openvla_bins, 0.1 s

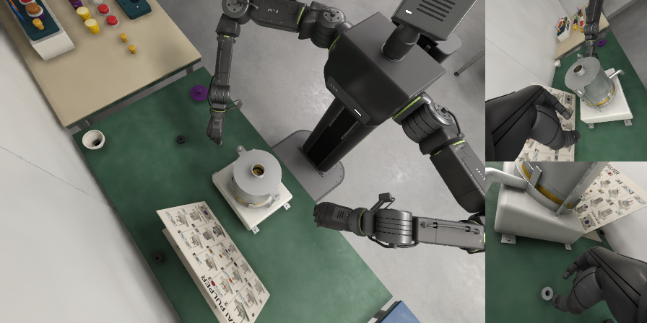R -97 -97 1137, -7 35 93, -15 92 -36, 17, tips 12 19 104, 13 60 105, 6 37 62, -8 34 55, -18 33 50. L 222 150 756, -7 36 93, 91 40 -8, 12, tips 13 -22 105, 13 -57 105, 5 -37 62, -9 -34 55, -18 -32 50. Base. Camera 1844, 7 -36 -93

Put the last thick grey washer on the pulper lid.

127 130 136 128 128 128 53 128 128 128 128 128 128 128 128 128 128 128 128 128 128 128 128 128 128 128 128 128 35 128 128 128 128 128 128 128 128 128 128 128 128 128 128 128 128 128 128
